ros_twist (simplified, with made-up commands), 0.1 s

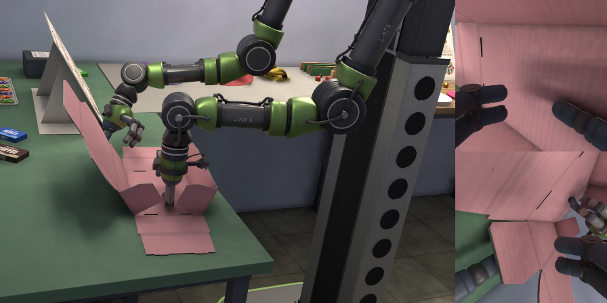R 555 -171 42, 12 89 -44, -64 41 65, 45, tips 0 -32 129, 12 30 130, -12 30 130. L 489 5 21, -8 -61 -79, 12 78 -61, 42, tips 0 29 129, 12 -31 130, -12 -30 131. Base. Camera 897 1184 650, -40 -83 -38, -92 38 13

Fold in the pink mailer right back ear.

right_twist: {linear: {x: -0.077, y: 0.045, z: 0.075}, angular: {x: -0.06, y: 0.61, z: -0.46}}
right_gripper: {position: 0.045}
right_thumb: {thumb_x: 0.000, thumb_y: 0.000, thumb_z: 0.000}
right_index: {index_x: 0.000, index_y: 0.000, index_z: 0.000}
right_middle: {middle_x: 0.000, middle_y: 0.000, middle_z: 0.000}
left_twist: {linear: {x: 0.000, y: 0.000, z: 0.000}, angular: {x: 0.00, y: 0.00, z: 0.00}}
left_gripper: {position: 0.060}
left_thumb: {thumb_x: 0.000, thumb_y: 0.000, thumb_z: 0.000}
left_index: {index_x: 0.000, index_y: 0.000, index_z: 0.000}
left_middle: {middle_x: 0.000, middle_y: 0.000, middle_z: 0.000}
cmd_vel: {linear: {x: 0.000, y: 0.000}, angular: {z: 0.00}}
